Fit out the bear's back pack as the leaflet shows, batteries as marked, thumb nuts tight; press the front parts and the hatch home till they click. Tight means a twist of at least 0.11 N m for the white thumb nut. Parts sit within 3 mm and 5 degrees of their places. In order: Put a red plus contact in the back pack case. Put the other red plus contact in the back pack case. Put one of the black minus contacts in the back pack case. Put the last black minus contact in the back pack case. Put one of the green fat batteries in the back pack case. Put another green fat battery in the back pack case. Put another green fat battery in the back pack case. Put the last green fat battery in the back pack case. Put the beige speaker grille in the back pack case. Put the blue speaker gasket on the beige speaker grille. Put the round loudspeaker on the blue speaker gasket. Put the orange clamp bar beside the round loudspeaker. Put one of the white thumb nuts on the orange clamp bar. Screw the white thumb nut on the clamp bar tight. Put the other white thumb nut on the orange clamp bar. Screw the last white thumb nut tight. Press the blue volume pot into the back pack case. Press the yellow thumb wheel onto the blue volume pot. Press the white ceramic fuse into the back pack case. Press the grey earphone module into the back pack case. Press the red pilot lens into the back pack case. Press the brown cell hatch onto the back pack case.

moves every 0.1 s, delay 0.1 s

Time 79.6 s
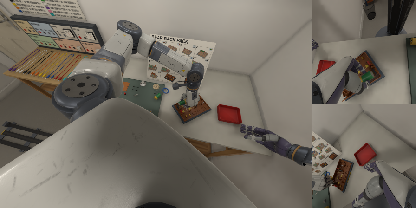C560 R604619284417541538555561557096t515488623i521606624m504606625r487607622l472604602e617574170 L543637334482591537460459582011t516472624i517437625m506455562r490458556l478458551e472558364 E547560

hold
hold
L500500500
hold
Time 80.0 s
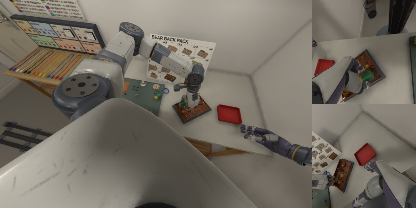C560 R604619284417541538555560557096t515488623i521606624m504606625r487607622l472604602e617574170 L543639334482591536459459582011t516472624i517437625m506455562r490458556l478458551e473559364 E547560

hold
L500501500501500498500
L499503500502499496500
L498505499502499496500
L499505499
